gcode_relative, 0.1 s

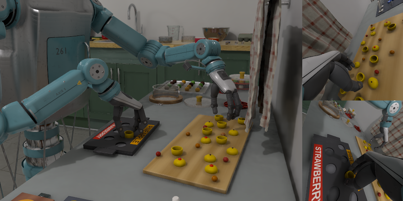R 391 -63 28, 0 -1 -100, 71 71 -1, 23, tips 15 25 124, 21 62 125, 4 64 125. L 647 104 63, 0 0 -100, -77 64 0, 51, tips 16 -14 124, 21 -80 126, 4 -80 125. Base. Camera 724 -769 346, -33 90 -27, 94 35 -1

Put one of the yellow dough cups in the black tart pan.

T1 G91 G1 X0.2 Y0.1 Z-0.3 A0.1 B-0.2 C0.0 S20.7
T1 M100 (thumb) 0.3 -2.0 0.5
T1 M100 (index) 0.2 1.8 0.9
T2 G91 G1 X-0.1 Y0.0 Z-8.0 A0.2 B0.3 C0.0 S41.6
T2 M100 (thumb) 0.0 -2.4 0.0
T2 M100 (index) 0.0 2.6 0.0
T2 M100 (middle) 0.0 2.4 0.0
